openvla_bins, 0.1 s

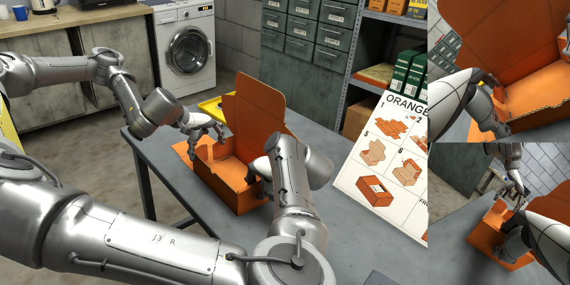R 116 133 914, -6 69 72, -55 -62 56, 5, tips 17 39 133, 24 60 134, 7 60 134, -11 48 60. L -20 19 1040, 12 78 61, -73 49 -48, 96, tips 10 3 133, 26 -106 135, 6 -114 133, -11 -43 71. Base. Camera 667, -3 -84 -55

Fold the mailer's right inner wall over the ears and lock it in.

128 128 128 125 128 127 0 128 132 126 128 126 127 128 126 127 128 128 128 128 128 128 128 128 128 228 128 128 128 128 128 128 128 128 128 128 128 128 128 128 128
